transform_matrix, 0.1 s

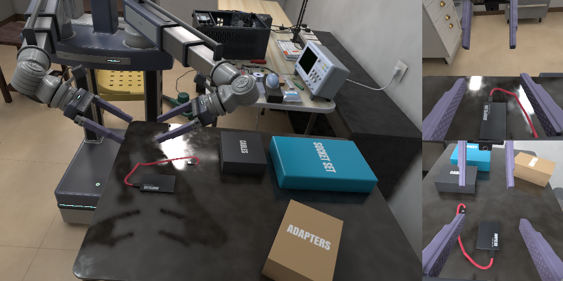R 621 232 200, 1 86 -50, 100 -1 0, 80. L 606 329 200, 10 -86 -50, -99 -12 0, 80. Camera 1250 420 674, -79 5 -61, -1 100 10
right matrix: 0.006 1.000 0.006 0.621 0.503 -0.008 0.865 0.232 0.865 -0.002 -0.503 0.200; gripper: 0.080
left matrix: 0.060 -0.993 0.102 0.606 -0.497 -0.118 -0.860 0.329 0.866 0.001 -0.501 0.200; gripper: 0.080

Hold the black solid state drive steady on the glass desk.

right matrix: 0.006 1.000 0.006 0.620 0.487 -0.008 0.873 0.232 0.873 -0.003 -0.487 0.175
left matrix: 0.058 -0.993 0.103 0.607 -0.482 -0.118 -0.868 0.330 0.874 0.001 -0.486 0.175
